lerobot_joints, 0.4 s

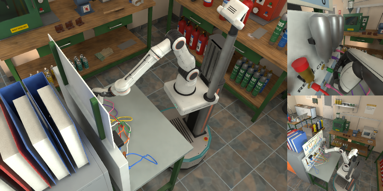R joints -6 20 107 -82 36 139, 771 -17 182, 56 19 -81, 32 -95 0, 0, tips 22 56 154, 27 74 157, 9 64 89, -14 61 80, -31 59 72. Torso joints 540. Base. Camera 831 953 1409, -26 -58 -77, -92 39 1
{"j1.pos": -6.2, "j2.pos": 20.3, "j3.pos": 106.9, "j4.pos": -81.6, "j5.pos": 35.7, "j6.pos": 138.9, "grip.pos": 0, "thumb_x.pos": 21.9, "thumb_y.pos": 56.2, "thumb_z.pos": 154.3, "index_x.pos": 26.5, "index_y.pos": 74.1, "index_z.pos": 156.6, "middle_x.pos": 9.4, "middle_y.pos": 64.0, "middle_z.pos": 88.8, "ring_x.pos": -14.1, "ring_y.pos": 60.7, "ring_z.pos": 79.5, "little_x.pos": -31.0, "little_y.pos": 59.4, "little_z.pos": 72.1, "t1.pos": 540.2, "forward.pos": 0.0, "left.pos": 0.0, "turn_left.pos": 0.0}

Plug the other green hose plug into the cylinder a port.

{"j1.pos": -6.2, "j2.pos": 20.3, "j3.pos": 106.9, "j4.pos": -81.7, "j5.pos": 35.7, "j6.pos": 139.0, "grip.pos": 0, "thumb_x.pos": 26.4, "thumb_y.pos": 69.7, "thumb_z.pos": 146.9, "index_x.pos": 29.7, "index_y.pos": 60.2, "index_z.pos": 148.1, "middle_x.pos": 9.3, "middle_y.pos": 63.8, "middle_z.pos": 89.3, "ring_x.pos": -14.6, "ring_y.pos": 60.8, "ring_z.pos": 79.4, "little_x.pos": -30.3, "little_y.pos": 59.2, "little_z.pos": 72.5, "t1.pos": 540.2, "forward.pos": 0.1, "left.pos": 0.1, "turn_left.pos": 0.0}
